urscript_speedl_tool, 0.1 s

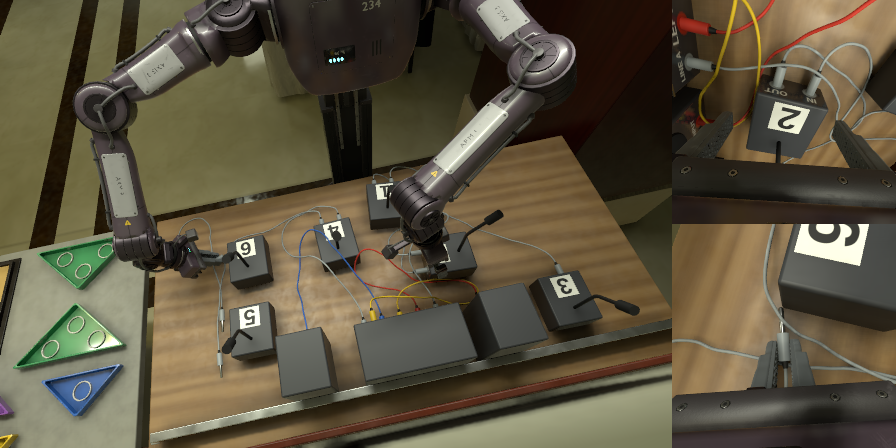R -432 960 408, 43 87 26, 52 0 -85, 13. L 155 857 362, 22 97 9, -32 -1 95, 110. Base. Camera 976, -8 88 46, 100 9 0

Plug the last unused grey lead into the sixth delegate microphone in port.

speedl(in_tool([0.000, 0.000, 0.000, 0.00, 0.00, 0.00]), a=5) # right
rq_move(255) # right
speedl(in_tool([-0.051, 0.028, 0.054, 0.14, -0.28, 0.46]), a=5) # left
rq_move(0) # left
set_base([0.000, 0.000, 0.00])
